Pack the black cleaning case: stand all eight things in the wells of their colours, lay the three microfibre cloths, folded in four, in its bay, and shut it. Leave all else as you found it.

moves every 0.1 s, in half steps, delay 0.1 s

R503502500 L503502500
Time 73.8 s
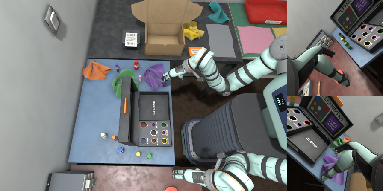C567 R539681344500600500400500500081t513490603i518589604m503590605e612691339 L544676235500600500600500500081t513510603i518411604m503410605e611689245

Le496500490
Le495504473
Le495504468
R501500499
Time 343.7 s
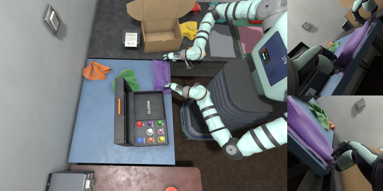C567 R539714398466591524407463508022t512522604i518558605m503554605e608667451 L539714346462591518582542462023t513479604i518443605m504442605e598677258

hold
Ri500499500 L501500501
R500500500i500499500
L500502500t500499500
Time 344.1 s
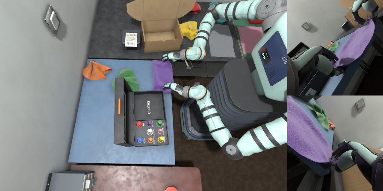C567 R539714398466591524407463508026t513520604i517559605m503558605e608667451 L539714346462591518582542462027t513481604i518441605m503441605e598677258

R499500499 L499502499
L500500500
L500500500
L500500500
R503500500 L500500500
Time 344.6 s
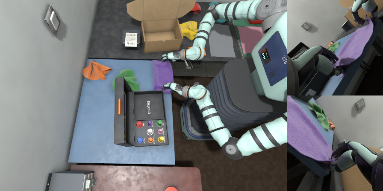C567 R538714398466591524407463508026t513520604i517559605m503558605e608667451 L538714346462591518582542462026t513480604i518441606m503441605e598677259

R508498500 L506500500
R517498500 L514498500
R521498498 L520498500
R524496498 L525498499
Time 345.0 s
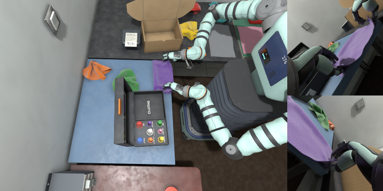C567 R540713398466591524407463508026t513520604i517559605m503558605e609667452 L539713346462591518582542462026t513480604i518441606m503441605e598677258

R527496498 L527496498
R525496499 L527496498
R523494499499500499500e506494508 L523494499499502499500
R518486498498498496500 L518488501496502496500
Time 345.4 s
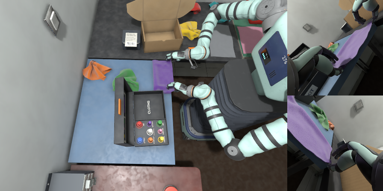C567 R545712398466591524407463508026t513520604i517559605m503558605e612668453 L545712346462591518582542462026t513480604i518441606m503441605e601679257

R511476500497498492500 L514478500494504492500e483484498
R506466500495496487500 L508468500494506486500e470474496
R503462500494496486500 L503462500491506483500e463468501
R503460500493496485500 L503458500490506482500
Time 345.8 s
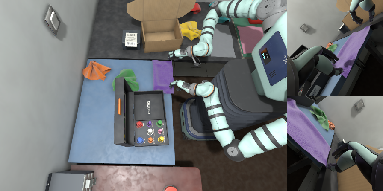C567 R548708398470593522406468507026t513520604i517559605m503558605e612665456 L548708346467593516583537459026t513480604i518441606m503441605e598676257

R503462500494496486500 L503460500491506483500
R503468500495498487500 L503466500493506485500
R503476500497498492500 L503476500494504489500
R501486499497498494500 L503484500496502493500
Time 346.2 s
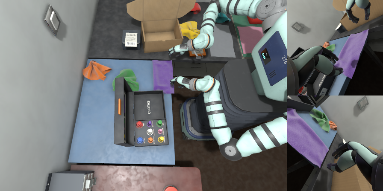C567 R548699398479596516403478506026t513520604i517559605m503558605e610659458 L548699346480597511585523453026t513480604i518441606m503441605e592670257

R501494499 L503492500498502496500
hold
L501500499
R503500500
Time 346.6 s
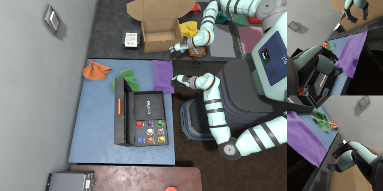C567 R549696398483598514402482505026t513520604i517559605m503558605e609658459 L549696346485598509585518451026t513480604i518441606m503441605e590668258

hold
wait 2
R500498497501498499500 L499502499500504500500t500506500i500495500m500495500
R499496499500494497500 L499502499499508499500
R497492497499490499500 L496502499499514499500
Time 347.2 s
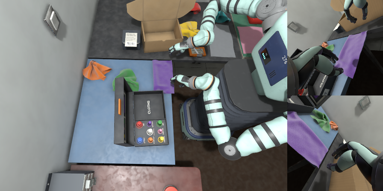C567 R549696398484598515402483504026t513520604i517559605m503558605e609657459 L548696346485598509584517449030t513482604i518439606m503439605e589668258

R497488497497484497500 L491502497499520499500m500498500
R494482497497480497500 L490504496497526497500
R491478497496476496500e498454520 L489504497497532497500
R491478497494474494500e499450521 L489504497499532499500
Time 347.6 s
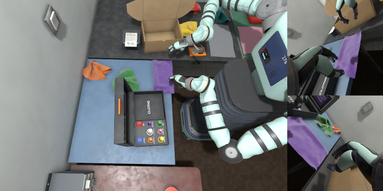C567 R547692397484598511402485491026t513520604i517559605m503558605e609652462 L546697346489599509574515435037t513485604i518436606m503436605e587663255

R491478497496474496500 L487502496499532499500
R491478497496474496500 L489502497497532497500
R491476497494474494500 L489504497497532497500
R490476499494472494500 L486508497497532497500
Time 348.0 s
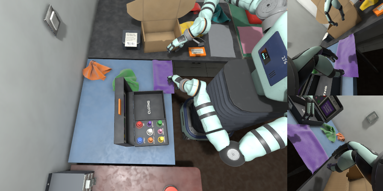C567 R545687397487599504405488472026t513520604i517559605m503558605e609643466 L543697346492599509556512418037t513485604i518436606m503436605e583655253

R490478496496472496500 L484514496497532497500
R490478496496474496500 L480530495499532499500
R491478497496476496500 L476540493499532499500
R493482499496480496500 L477542495499530499500
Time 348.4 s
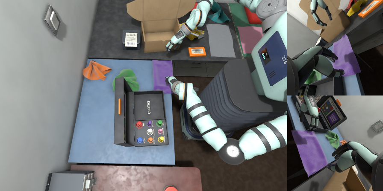C567 R543683396490599499411490455026t513520604i517559605m503558605e610635468 L540701345496600509537510408037t513485604i518436606m503436605e580650254

R494486497496482496500 L482538496500524500500
R497490497497488497500 L487528496500516500500e496508521
R500494497499494499500 L494518497499510501500
hold
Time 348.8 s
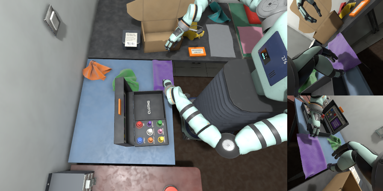C567 R541679396493600495418491443026t513520604i517559605m503558605e609631468 L535709345499600509519509402037t513485604i518436606m503436605e579652259

R501500499 L503504497500502500500
hold
hold
L501500499
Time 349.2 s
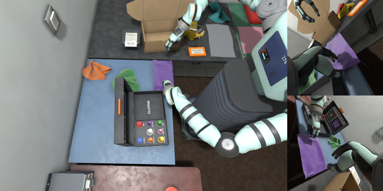C567 R541679395493600495418492443026t513520604i517559605m503558605e609631468 L535710344499600509517509402037t513485604i518436606m503436605e579653260

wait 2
L501504499
L501508499
L501512499
L501516499
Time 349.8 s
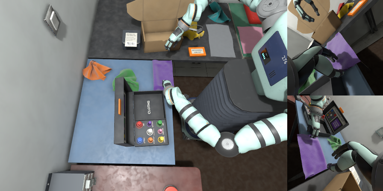C567 R541679395493600495418492443026t513520604i517559605m503558605e609631468 L535711344499600509517509402037t513485604i518436606m503436605e579653260

L503520500
L503520500
L501516499
L501512499
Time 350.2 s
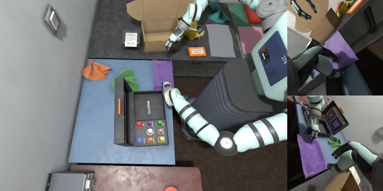C567 R541679395493600495418492443026t513520604i517559605m503558605e609631468 L535715345499600509517509402037t513485604i518436606m503436605e580656262

L501508499
L501508499
L501510499
Lt499500500
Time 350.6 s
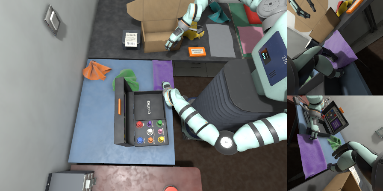C567 R541679395493600495418491443026t513520604i517559605m503558605e609631468 L534716345499600509517509402037t513486604i518436606m503436605e580656262

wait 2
Lt499500501
L503510500501500501500
hold
L503510497t498500500
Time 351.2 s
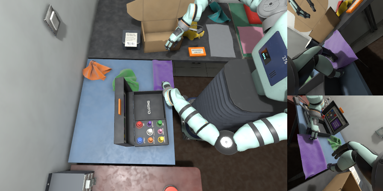C567 R541679395493600495418491443026t513520604i517559605m503558605e609631468 L534716345498600508518508402037t513486605i518436606m503436605e580656262

Lt499497500i500504500m500503500
Lt499495500i500506500m500505500
L501508499
Lt499495500i500506500m500505500
Lt499494500i500506500m500505500
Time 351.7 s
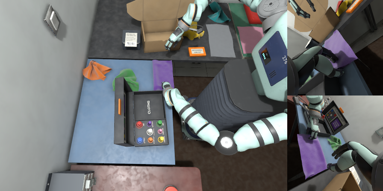C567 R541679395493600495418491443026t513520604i517559605m503558605e609631468 L534716344499600508518508402031t513484605i518441606m503440605e580656262

Li500506500m500505500
Lt499493500i500506500m500505500
Lt499492499i500506500m500505500
Lt499491499i500506500m500505500
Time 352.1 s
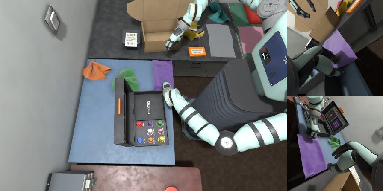C567 R541679395493600495418491443026t513520604i517559605m503558605e609631468 L534715344499600508518508402024t514484605i518448606m503446605e580656262

Lt499491499i500507500m500505500
Lt499492499i500507499m500505500
Lt499493500i500507499m500505500
Lt500493500i500507499m500505500
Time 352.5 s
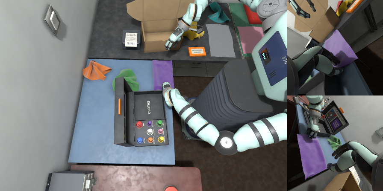C567 R541679395493600495418492443026t513520604i517559605m503558605e609631468 L534716344498600508518508402013t513478605i518455606m504451605e580656262

Lt500493500m500505500
L504506501t500491499m500505500
L503504503t500490499m500506500
L501500501t500490499m500506500
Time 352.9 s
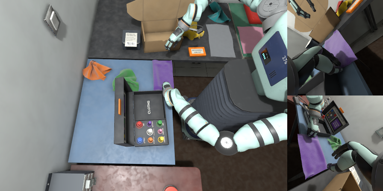C567 R541679395493600495418492443026t513520604i517559605m503558605e609631468 L534715344498600508517508402004t512475606i518461604m503457606e580656262

L503496500
L504492501t502486496i499505499m500504498
L504488501t503478491i498512495m501507495
L501486501t504472487i497517492m501509494
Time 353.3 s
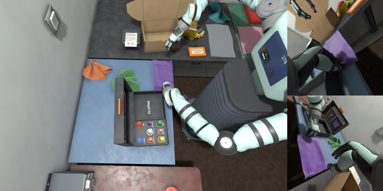C567 R541679396493600495418492443026t513520604i517559605m503558605e609631468 L534715345499600509518509402000t512470606i518459605m503461607e580656262

L500484503
L502480504
L502476504t504479490
L502474507
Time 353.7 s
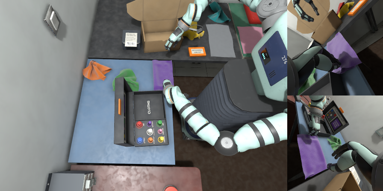C567 R541679395493600495418492443026t513520604i517559605m503558605e609631468 L534710346498600509517509402000t511462603i518463604m504462605e579654261

L502472507
L502472507t502496499i499500500m500498499
L502474507t502497499
L500478506
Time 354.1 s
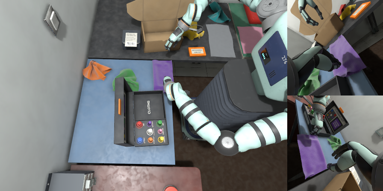C567 R541679395493600495418492443026t513520604i517559605m503558605e609631468 L534705347498600509518509402000t511462603i518463604m504462605e577650261

L502484504t502493497i500505498m499501499
L501490501t501499499i500501499m499499500
L503496500
hold
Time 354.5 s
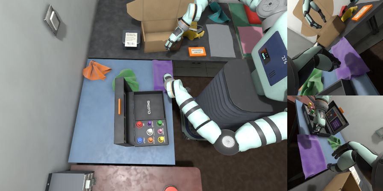C567 R541679395493600495418492443026t513520604i517559605m503558605e609631468 L534700349498600509518509402000t512463603i519459605m503459605e576648262

L501500499i500501500
hold
hold
hold
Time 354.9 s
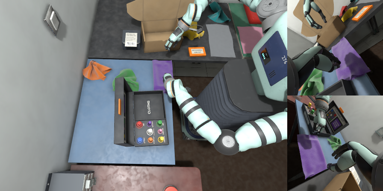C567 R541679395493600495418492443026t513520604i517559605m503558605e609631468 L534700349498600509517509402000t512463603i519457606m503459605e576648262

Lt500503500i500499500m500498501
L503502497t500512501i501490502m499488502
Lt500521501i502480501m499479502
Lt500521501i501479500m500479500
Li499485499
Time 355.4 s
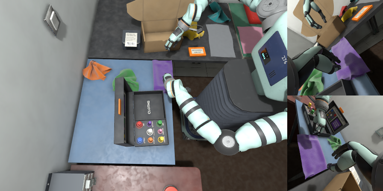C567 R541679395493600495418492443026t513520604i517559605m503558605e609631468 L534700349498600509517509402010t512472604i520450607m502449606e576648262

Lm501494499
Lt501502500
Li499500499
Lt501499500
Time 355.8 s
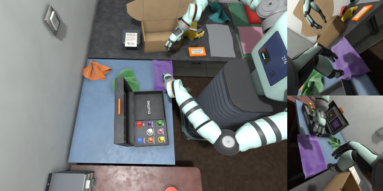C567 R541679395493600495418492443026t513520604i517559605m503558605e609631468 L534700349498600509517509402038t512486604i518435606m503435605e576648262

hold
L503502497
hold
L503504494
L501504493
L501504493
L503504494
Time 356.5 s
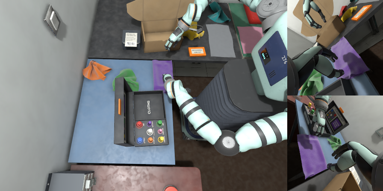C567 R541679395493600495418492443026t513520604i517559605m503558605e609631468 L534700348498600509517509402037t512485604i518436605m503435605e577648261

L504504493
L504504493
L503504494
L501506493
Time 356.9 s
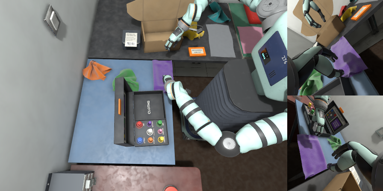C567 R541679395493600495418492443026t513520604i517559605m503558605e609631468 L534701347498600509517509402037t512485604i518436605m503435605e577648260

L501510493
L503512494
L504516496
L503520494497500500500
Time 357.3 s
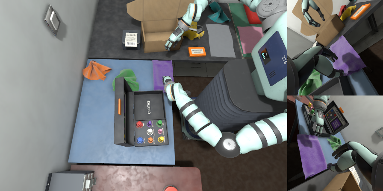C567 R541679395493600495418492443026t513520604i517559605m503558605e609631468 L534703346499600509518509402037t512485604i518436605m503435605e578649260

L503520494
L503520494
L503518494
L503516494
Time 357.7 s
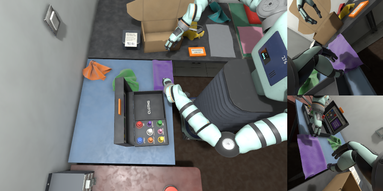C567 R541679395493600495418492443026t513520604i517559605m503558605e609631468 L534707345499600507517508402037t512485604i518436605m503435605e578651260

L501512496
L501508499
hold
L503502497
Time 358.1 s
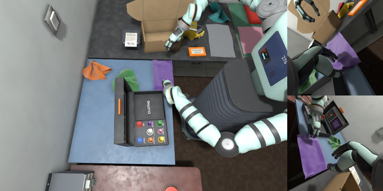C567 R541679395493600495418492443026t513520604i517559605m503558605e609631468 L534710344499600508518508402037t512485604i518436605m503435605e579653260

L503502497
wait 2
L501504499
L501506499
L503510500
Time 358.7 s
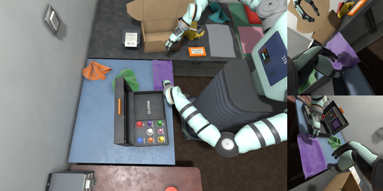C567 R541679395493600495418492443026t513520604i517559605m503558605e609631468 L534710344499600507518508402037t512485604i518436605m503435605e579653260

L503514500
L504518498
L504520498
L501516499
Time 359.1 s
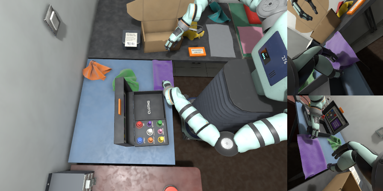C567 R541679395493600495418492443026t513520604i517559605m503558605e609631468 L535713344499600507517508402037t512485604i518436605m503435605e580655261

L501512499
L501508499
L501506499
L501504499
